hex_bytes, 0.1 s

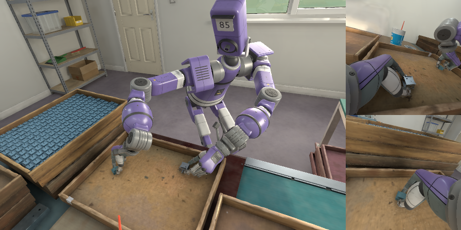R -281 614 539, -30 93 -23, -60 0 80, 10, tips 15 29 124, 15 64 126, 7 44 68, -10 41 60. L 15 612 524, -76 62 20, 34 11 93, 24, tips 15 -20 124, 15 -73 126, 7 -43 73, -10 -40 65. Camera 1407, -4 56 83, 100 8 0

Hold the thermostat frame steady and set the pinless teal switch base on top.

7FF8037FA800800800FFF8008008008008008008008008008008077F0800800800800800800C468037EE8007FA81780080080480E800800800
